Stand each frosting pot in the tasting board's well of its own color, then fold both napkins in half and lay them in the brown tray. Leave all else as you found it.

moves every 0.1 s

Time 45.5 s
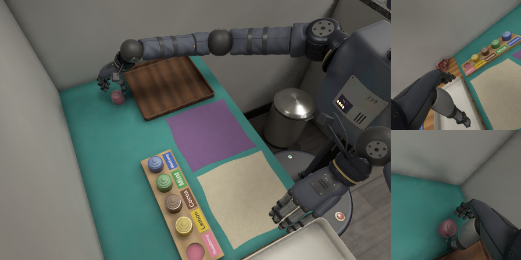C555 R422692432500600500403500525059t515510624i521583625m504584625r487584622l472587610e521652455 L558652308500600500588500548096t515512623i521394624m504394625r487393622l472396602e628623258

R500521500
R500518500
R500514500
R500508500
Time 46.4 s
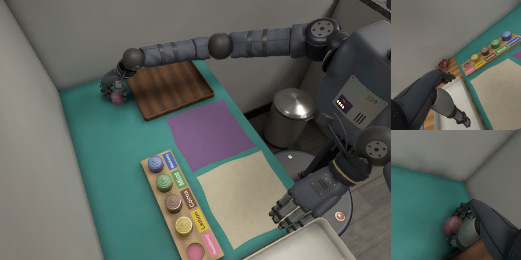C555 R422699432500600500403500525046t515516625i521576626m504577625r487577622l472579610e522656454 L558652308500600500588500548096t515512623i521394624m504394625r487393622l472396602e628623258

Rt500507500i500493500m500490500r500493500l500491499
Rt500501500i500502500m500504500l500498499
Rt501506498i499500499m500503499
Rt501510498i499498499
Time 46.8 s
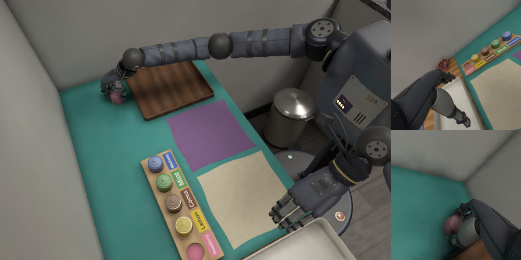C555 R422699432500600500403500525044t515518624i521576625m504577625r487573622l472575609e522656454 L558652308500600500588500548096t515512623i521394624m504394625r487393622l472396602e628623258

Rt500508499i500496499m500499500
Rt500509499i500491499m500495500r500497500l500497500
hold
Rt500509499i500491499l500497500
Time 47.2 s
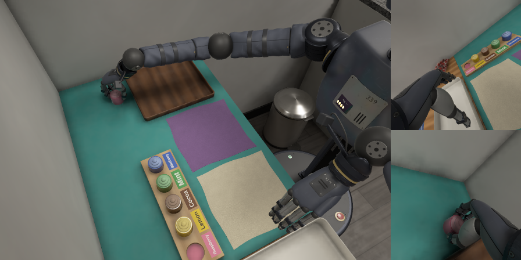C555 R422699432500600500403500525042t515519624i521575625m504576625r487571622l472573609e522656454 L558652308500600500588500548096t515512623i521394624m504394625r487393622l472396602e628623258

R500498500t500510498r500498500
R500486500t500511498
R500470500e499485505
R501456499
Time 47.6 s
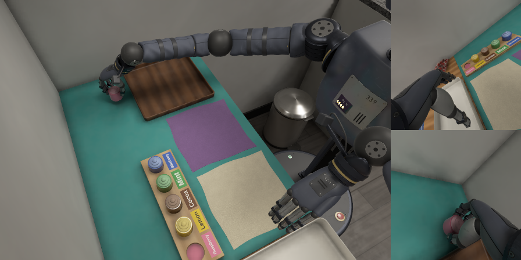C555 R422693432500600500403500525042t515519624i522575625m504576625r487569622l472572609e521653455 L558652308500600500588500548096t515512623i521394624m504394625r487393622l472396602e628623258

R503449497500499500500
R510458482500496500500
R518473466500494500500
R524488456500492500500
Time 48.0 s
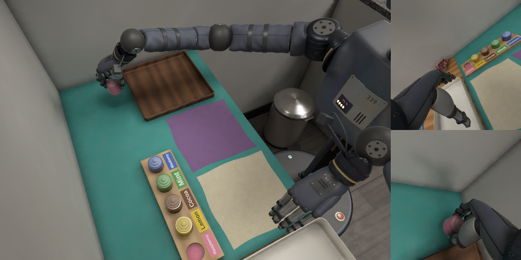C555 R427676423500600500402500519042t514519624i522575625m504576625r487569622l472572609e520648456 L558652308500600500588500548096t515512623i521394624m504394625r487393622l472396602e628623258

R526496453500491500500
R527499452500491499500
R527500451500491499500
R527500451499491500500e498504490
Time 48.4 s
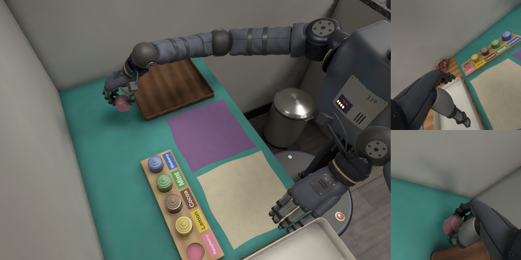C555 R439676402500600500400500505042t514519624i522575625m504576625r487569622l472572609e521652453 L558652308500600500588500548096t515512623i521394624m504394625r487393622l472396602e628623258

R527500451499491500500t502511499i499492499m501496499e498503488
R527499452500491500500e498503485
R527499452500491499500
R527499452500491499500
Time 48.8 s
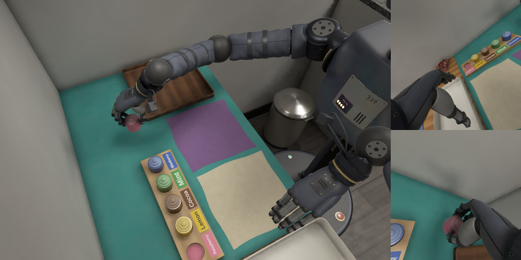C555 R450676381500600500400500492042t515519625i521575626m504576625r487569622l472572609e520653447 L558652308500600500588500548096t515512623i521394624m504394625r487393622l472396602e628623258

R526499451500491500500
R526500452500491500500
R527500452500491500500
R527499452499491500500
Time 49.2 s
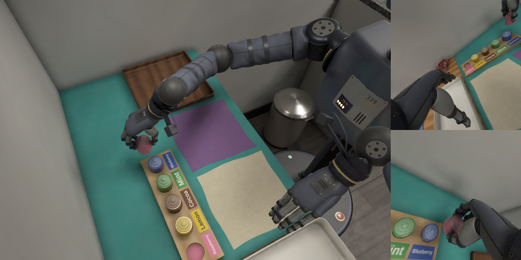C555 R462676361500600500402500479042t515519625i521575626m504576625r487569622l472572609e519655436 L558652308500600500588500548096t515512623i521394624m504394625r487393622l472396602e628623258

R527499451499491500500e500498471
R527499452500491500500
R526499452500491500500
R527500452500491500500
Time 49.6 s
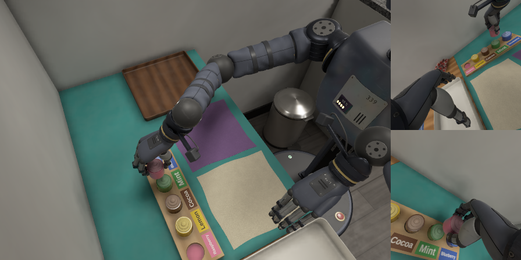C555 R473676340500600500406500466042t515519625i521575626m504576625r487569622l472572609e520654423 L558652308500600500588500548096t515512623i521394624m504394625r487393622l472396602e628623258

R527499452500491500500
R527499452500491500500
R526499452499491500500e509493465
R527500452499491500500e511492465
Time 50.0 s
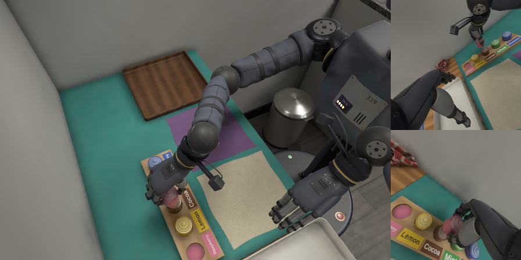C555 R484676319500600500411500454042t515519625i521575626m504576625r487569622l472572609e523653407 L558652308500600500588500548096t515512623i521394624m504394625r487393622l472396602e628623258

R527499452500491500500e514491463
R527499452500491500500e517491461
R526500452499491500500e517487464
R525506456499492501500e515483470
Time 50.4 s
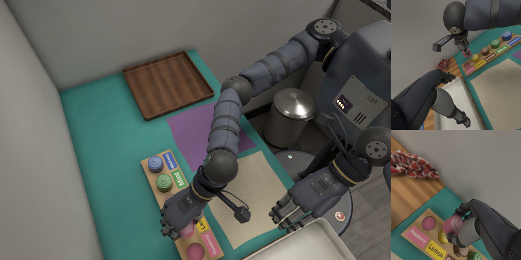C555 R496676298500600500418500442042t516519625i521575626m504576625r487569622l472572609e530648391 L558652308500600500588500548096t515512623i521394624m504394625r487393622l472396602e628623258

R521514463500493501500e514483476
R512524478500496500500e508489487
R504530491499498500500e501498498
R500530499t500511498m500496499e498504503
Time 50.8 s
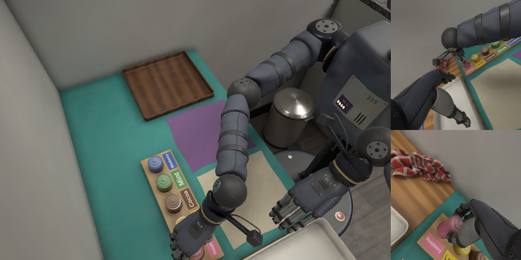C555 R500687290500600500422500438042t516519625i521575626m504575625r487569622l472572609e534643385 L558652308500600500588500548096t515512623i521394624m504394625r487393622l472396602e628623258

R500525501e498502502
R500514501
R500504501
hold
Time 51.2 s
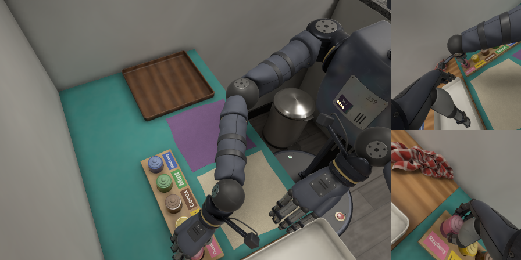C555 R500692290500600500422500438042t515519625i521575626m504575625r487569622l472572609e533644386 L558652308500600500588500548096t515512623i521394624m504394625r487393622l472396602e628623258

hold
hold
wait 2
R501501501
R502503502
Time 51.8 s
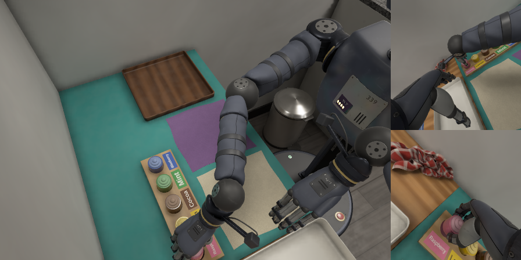C555 R500693290500600500422500438042t515519625i521575626m504575625r487569622l472572609e533645386 L558652308500600500588500548096t515512623i521394624m504394625r487393622l472396602e628623258

R502505501
R501505501
R501506500
R501506500
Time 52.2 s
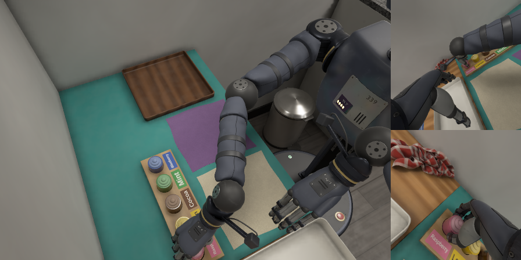C555 R501695290500600500422500438042t515519625i521575626m504575625r487569622l472572609e533646386 L558652308500600500588500548096t515512623i521394624m504394625r487393622l472396602e628623258

R501505500
R500504500
R500503500
hold
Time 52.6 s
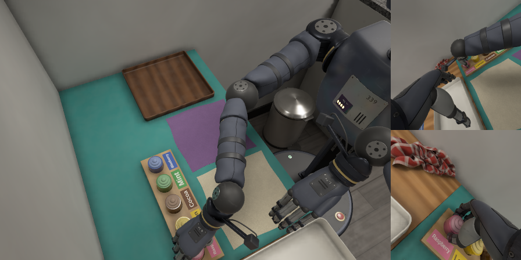C555 R501697290500600500422500438042t515519624i521575626m504575625r487569622l472572609e534647386 L558652308500600500588500548096t515512623i521394624m504394625r487393622l472396602e628623258

R500500501
hold
Rt500508499i500495499m500497499
Rt500503500i500498500m500499500
Rt500499500i500501500m500501500r500501500l500501500
Rt500498500i500502500m500502500r500503500l500503500
Rt500497500i500503500m500504500r500504500l500504500
Rt500496500i500504500m500505500r500505500l500505500
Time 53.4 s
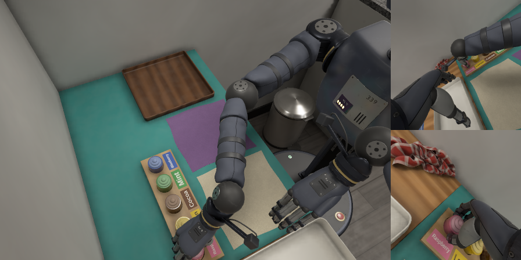C555 R501697290500600500422500438046t515516625i521577626m504578625r487572622l472575609e534647386 L558652308500600500588500548096t515512623i521394624m504394625r487393622l472396602e628623258

Rt500494500i500506500m500505500r500512500l501508500
R500500500t500496500i500504500m500503500
hold
Rr500502499l500503500
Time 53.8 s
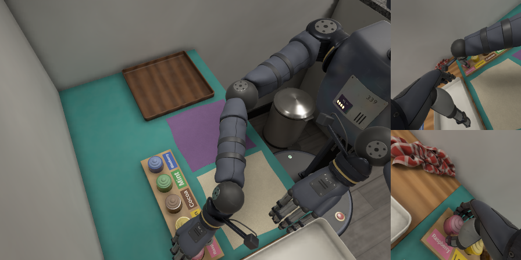C555 R501697290500600500422500438056t515511625i521582626m504582625r487583622l473582609e534647386 L558652308500600500588500548096t515512623i521394624m504394625r487393622l472396602e628623258

Rl500503500
hold
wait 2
R500486500e498489500
R500472500e496477500
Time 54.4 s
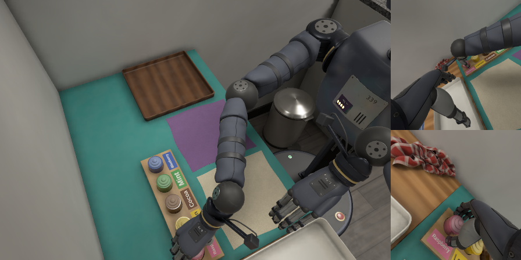C555 R501695290500600500422500438056t515511625i521582626m504582625r487583621l473585609e533646386 L558652308500600500588500548096t515512623i521394624m504394625r487393622l472396602e628623258

R500460502e495474502 L501501500
R501457506e494477504 L502504500
R501460519500501500500e486479519 L504515499500501500500
R502467534500502500500 L507527497500503500500
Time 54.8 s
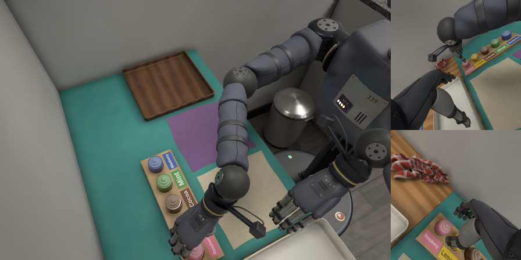C555 R501678294499600500422499438056t515511625i521582626m504582625r487583621l473585609e530635390 L559655308500600500588500547096t515512623i521394624m504394625r487393622l472396602e630624257

R503475545500503499500 L509533496500503500500
R506481550500502499500 L507532497500503500500
R511492552501502500500 L504525497500504500500
R515499552501502500500 L500518498500504501500
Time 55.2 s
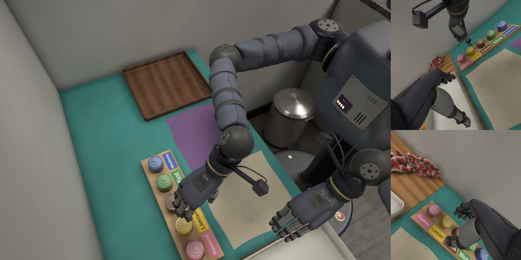C555 R504670314499600499419499441056t515511625i521582626m504582625r487583621l473585609e520632410 L562668306500600500591500542096t515512623i521394624m504394625r487393622l472396602e636632255

R520506551500503499500 L496512499499504501500
R523509550500503499500 L493510501499504500500t500499500i500501500r500501500l500501500
R526510548501502499500 L489509504500504500500m500501500
R528510547501502499500t500497500i500504500m500504500r500504500l500501501 L487509506500504500500t500497501i500503501m500504500r500504500l500502501
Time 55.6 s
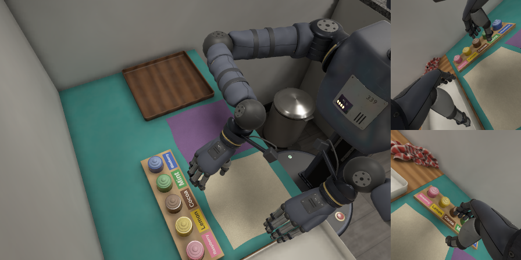C555 R513672335499600499417499444056t515511625i521582626m504582625r487583621l473585609e517635428 L559673307500600500593501537096t515511623i521396624m504394625r488394622l472397603e635635255

R531511545501503500500 L486509509500504500500t500493501i500507501m500505500r500505500l500502502
R533513542501503500500t500496500i500504500m500504500l500504500 L484511512500504500500t500489501i500511501m500508500r500508500l500505503
R531520536501503499500t500495500i500504500m500504500r500504500l500505499 L485518513500504501500t500487500i500512500m500512500r500512500l500507504e484508505
R525529528500502499500 L487528511500503501500t500496500i500504500m500512500r500511500l500509504e487512505
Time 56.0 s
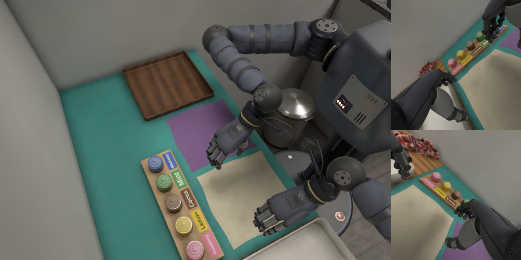C555 R526678353499600499415498447065t515507625i521587626m504587625r487587621l473590609e517639441 L552678311499600500595501531081t515500625i521407626m504403625r488403622l472403606e628637257

R515538516 L492537507t500495500i500504500m500505500r500505500l500505502e493517503
R507542506 L497542503t500496500i500502500r500503500l500504502e498520502
R502537501 L500537500t500488500i500506500m499500500r500501500
R500528500 L501527499t500497500i500501500m500502500
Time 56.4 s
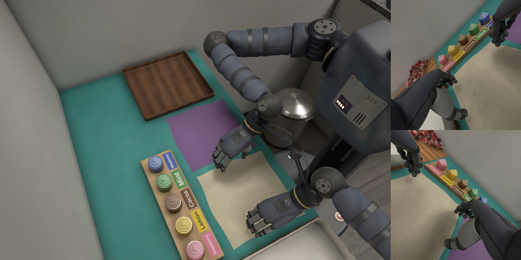C555 R530694357499600499415499448069t515505625i521589626m504589625r487590621l473591608e518648444 L550694313499600500595501530069t515494624i521411626m504408625r488410622l472408608e627645258

R500515500e501505501 L501514500t500502500
hold
hold
R501500500 L500500500
hold
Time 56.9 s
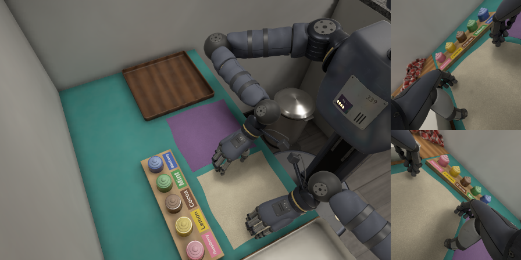C555 R530698357499600499415499448069t515505625i521589626m504589625r487590621l473591608e518650444 L550698313499600500595501530070t515495624i521411626m504410625r488410622l472410609e627647258

hold
hold
R500507499 L500508499500501500500
R500515498501501500500 L500515498
R500516498 L500516498500501499500
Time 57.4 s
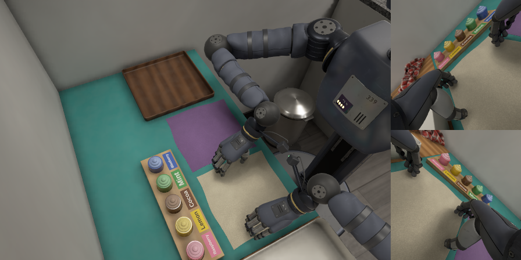C555 R531701356499600500414499448069t515505625i521589626m504589625r487590621l473591608e519651444 L550701313499600500596501529070t515495624i521411626m504410625r488410622l472410609e628649258

R500512499 L500512499
R500506500 L501506501
hold
R500505501 Lt500501500
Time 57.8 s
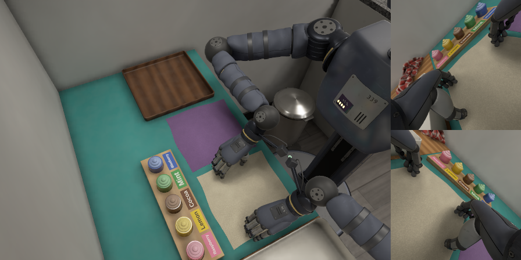C555 R531703356499600500414499449070t514504625i521589626m504589625r487590621l473591608e519653443 L550703313499600500596501529070t515495624i521411626m504410625r488410622l472410609e628650259

Rt501500500
Rt501504500i500497500m500496501r500495500l500496501 Lt500496500i500503500m500504500r500504500l500503500
R500504501t501511500i500489500m500488501r500487500l500488501 Lt500488500i500511500m500512500r500512500l500511500
Rt501512500m500488500l500488500 L500503500i500511500r500512500
R500504501t500512500i500491500m501500500r500495500l500497499 Lt501493500i500506500m501500500r500506500l500504499
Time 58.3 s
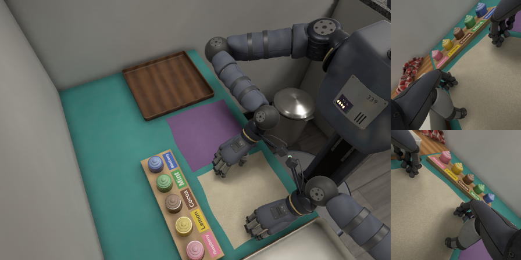C555 R530703356499600500414499449059t515509625i521580626m504586626r487579621l473580610e519653443 L550703313499600500596501529059t514491624i521418626m504416625r488419622l473420610e628650259

Rt500499500i500499500m500499500r500498500l500499500 Lt501493500m501500500r500501500
Rt501506500i500497500m500498500r500498500l500498500 Lt501487499i500505499m500501500r500501500l500499500
R499504500500500500500t501511499i499495499m500495499r500497500l500496500 Lt502484498i500508499m500505499
Rt501516498i499492498m500495499l500497500 Lt502484498l500501500
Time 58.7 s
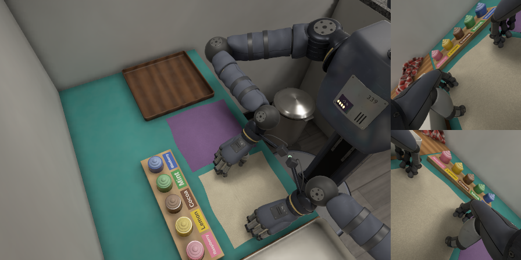C555 R531703356499600500414499449055t515510625i521576626m504584625r487576621l473578609e519653443 L550703313499600500596501529050t514484624i521423625m504416625r488422622l473420609e628650259

Rt501516498m500494499r500498500l500498500 Lt501486498i500506499m500507499r500504500l500504500
Rt501516498i500494499m500495500r500496500l500497500 Lt501489499i500507500m500506500r500505500l500505500
Rt501515498i500495500m500495500r500495500l500496500 Lt500493499m500506500r500506500l500506500
Rl500496500 Lt500497500i500507500r500505500l500505500
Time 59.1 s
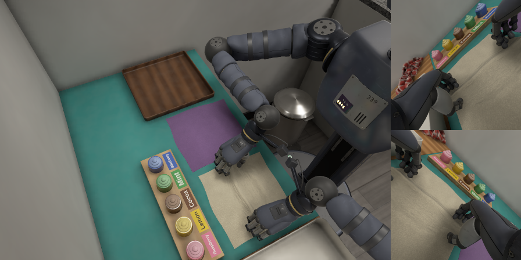C555 R531703356500600500414500448036t515522623i521568624m504577625r487572621l473575609e519653443 L550703313499600500596501529030t516470622i521426625m504424624r488426622l472425609e628650259

Rt501508499i500497500m500495500r500496500l500495500 Lt500501501m500503501r500505500l500505500
Rt500502500r500496500l500495500 Lt500503502i500505500r500504500l500504500
Rt500498501i500499501r500496500l500496500 Lt499504502i500504500r500503500l500503500
Rt500496501i500501501r500497500l500497500 L502502500t499504501m500502500r500503500l500503500
